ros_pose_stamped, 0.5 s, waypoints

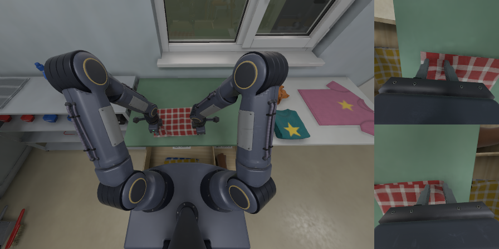R 395 -87 785, 10 -16 -98, -99 -7 -9, 32. L 398 187 775, -2 0 -100, 100 7 -2, 37. Base. Head 0 60. Camera 39 0 1481, 50 0 -87, 0 -100 0
right_pose: {position: {x: 0.3950, y: -0.0871, z: 0.7855}, orientation: {x: 0.725, y: -0.681, z: 0.094, w: 0.024}}
right_gripper: {position: 0.0323}
left_pose: {position: {x: 0.3983, y: 0.1874, z: 0.7748}, orientation: {x: -0.681, y: -0.733, z: 0.005, w: 0.006}}
left_gripper: {position: 0.0367}
base: {forward: 0.0000, left: 0.0000, turn_left: 0.000}
head: {pan: 0.000, tilt: 1.050}

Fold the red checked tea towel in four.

right_pose: {position: {x: 0.3912, y: -0.0881, z: 0.7854}, orientation: {x: 0.728, y: -0.681, z: 0.075, w: 0.022}}
right_gripper: {position: 0.0363}
left_pose: {position: {x: 0.3931, y: 0.1867, z: 0.7723}, orientation: {x: -0.680, y: -0.733, z: 0.009, w: 0.011}}
left_gripper: {position: 0.0417}
base: {forward: -0.0002, left: 0.0000, turn_left: 0.000}
